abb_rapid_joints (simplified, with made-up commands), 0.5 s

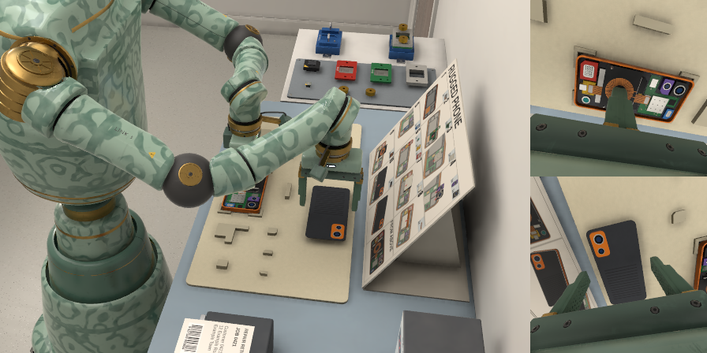R joints 69 14 -53 68 100 -130 -2, 576 -125 63, 0 0 -100, -100 0 0, 92. L joints 66 8 -77 99 105 -128 -51, 392 -23 28, 1 0 -100, 0 -100 0, 0. Torso joints 330. Base. Camera 612 -1141 924, -12 77 -62, 99 16 0
T_ROB_R: MoveAbsJ [69.3,13.7,-53.3,68.1,100.2,-130.4,-2.1], v10, fine, tool0;
T_ROB_R: g_MoveTo 91.6;
T_ROB_L: MoveAbsJ [65.8,7.9,-76.7,98.7,105.0,-127.6,-50.6], v10, fine, tool0;
T_ROB_L: g_MoveTo 0.0;
Set_torso [329.7];
Set_base [0.0,0.0,0.0];

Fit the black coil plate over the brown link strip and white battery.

T_ROB_R: MoveAbsJ [68.7,11.0,-53.6,65.3,96.8,-127.7,-3.8], v40, fine, tool0;
T_ROB_L: MoveAbsJ [69.4,9.4,-77.1,101.5,110.0,-128.6,-47.8], v40, fine, tool0;
T_ROB_L: g_MoveTo 40.0;
Set_base [0.0,-0.1,0.0];
